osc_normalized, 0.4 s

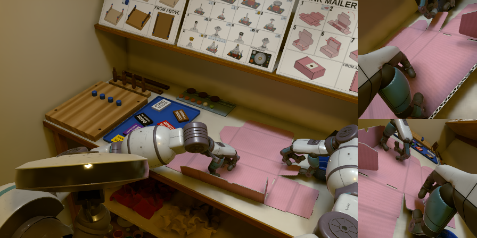R 945 -229 853, 3 20 -98, 10 97 20, 17, tips 24 32 133, 25 84 135, 8 54 93. L 806 -7 822, 2 -3 -100, -96 29 -3, 26, tips 24 -26 133, 25 -90 135, 8 -54 93. Base. Camera -222 -468 1852, 69 44 -57, 54 -84 0

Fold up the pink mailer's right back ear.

[0.002, 0.010, 0.133, 0.157, -0.027, 0.003, 0.85, 0.000, 0.000, 0.000, 0.000, 0.000, 0.000, 0.000, 0.000, 0.000, 0.000, 0.000, 0.000, 0.000, 0.000, 0.000, 0.53, 0.000, 0.000, 0.000, 0.000, 0.000, 0.000, 0.000, 0.000, 0.000, 0.001, 0.000, 0.001]
